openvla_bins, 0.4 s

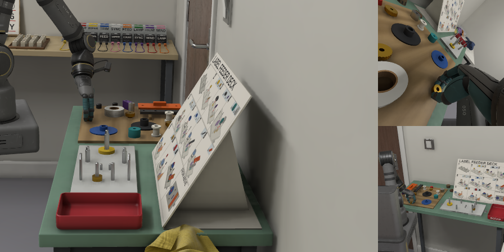R -291 -28 1811, -5 95 29, 18 30 -94, 15, tips 13 25 104, 20 52 106, 6 53 105. Base. Camera 541, 5 -95 -29

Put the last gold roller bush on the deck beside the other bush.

129 113 119 128 128 128 0 128 129 129 128 127 128 128 127 128 128 128 128
